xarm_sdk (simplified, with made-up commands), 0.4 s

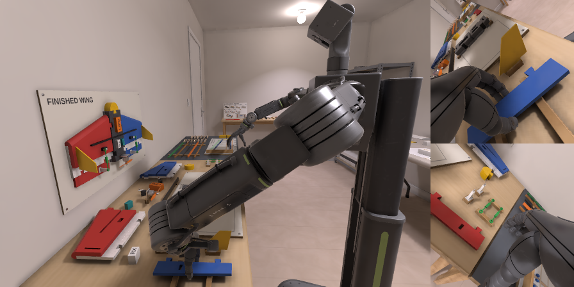R 512 -432 102, -1 0 -100, 95 32 -1, 81, tips 13 -14 102, 17 92 102, 4 93 104, -10 93 101, -24 92 83. L 399 471 27, 0 0 -100, -25 97 0, 32, tips 13 -17 104, 20 -61 105, 5 -61 106, -8 -35 51, -18 -34 47. Base. Camera 194 849 426, 33 -92 -23, -94 -33 -3
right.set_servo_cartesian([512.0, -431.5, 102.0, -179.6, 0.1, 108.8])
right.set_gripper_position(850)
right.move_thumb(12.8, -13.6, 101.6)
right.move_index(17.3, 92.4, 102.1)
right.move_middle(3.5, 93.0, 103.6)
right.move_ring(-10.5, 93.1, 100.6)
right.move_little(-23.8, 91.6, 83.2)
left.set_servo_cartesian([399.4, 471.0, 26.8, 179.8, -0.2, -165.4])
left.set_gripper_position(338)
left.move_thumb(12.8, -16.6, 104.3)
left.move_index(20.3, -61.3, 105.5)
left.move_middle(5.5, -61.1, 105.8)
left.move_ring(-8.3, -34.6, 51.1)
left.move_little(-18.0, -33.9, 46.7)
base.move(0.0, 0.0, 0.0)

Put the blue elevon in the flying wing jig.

right.set_servo_cartesian([511.8, -431.6, 102.1, -179.5, 0.1, 108.8])
right.move_index(17.4, 92.4, 102.1)
right.move_middle(3.6, 93.2, 103.6)
right.move_ring(-10.4, 93.0, 100.5)
right.move_little(-23.7, 92.2, 82.7)
left.set_servo_cartesian([406.6, 450.9, 91.0, 180.1, -0.2, -161.8])
left.set_gripper_position(183)
left.move_thumb(12.8, -20.5, 103.7)
left.move_index(20.1, -59.2, 105.2)
left.move_middle(5.4, -58.2, 105.2)
left.move_ring(-8.4, -34.7, 50.8)
left.move_little(-17.7, -33.9, 46.8)
base.move(0.1, 0.1, 0.0)
